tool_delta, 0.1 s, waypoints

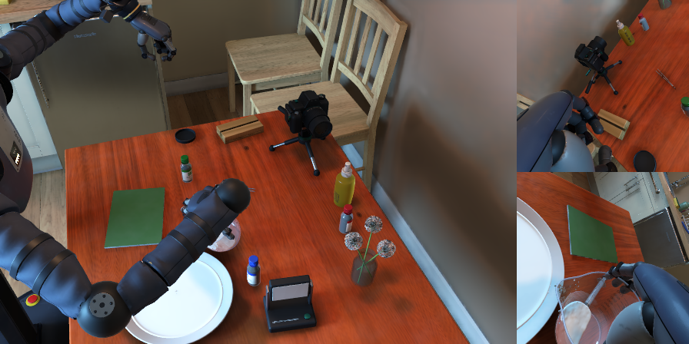R -120 899 789, 16 96 24, -83 0 56, 96, tips 16 -11 123, 22 112 120, 4 111 124, -12 107 122, -29 104 102. L -283 723 1245, 0 100 0, -99 0 15, 7, tips 18 -31 106, 18 -63 107, 6 -43 74, -10 -40 66, -21 -39 60. Base. Camera 1782, -1 68 74, 100 1 0

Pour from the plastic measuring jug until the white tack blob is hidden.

R495500491500519501497t494527502i498478506m501483502r503487502l500500500 L500500501500500500499t500501500i500500500m500500500r500500499l500500499 B500500500
